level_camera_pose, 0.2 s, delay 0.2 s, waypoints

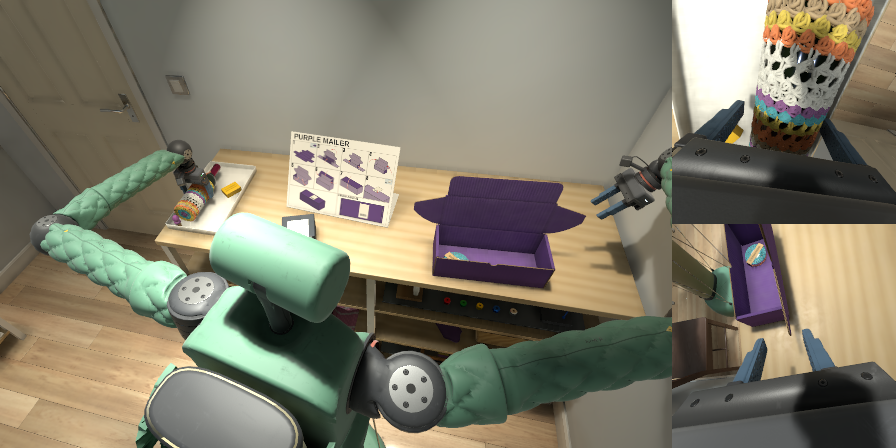R 718 843 789, -57 82 7, 18 3 98, 50. L -637 1027 1149, 0 100 0, -97 0 23, 105. Base. Camera 1902, -5 74 68, 100 7 0
R680711447443582507518503598050 L341757537500600500403500523105 B500500500

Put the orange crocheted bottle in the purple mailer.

L341758537500600500403500523070
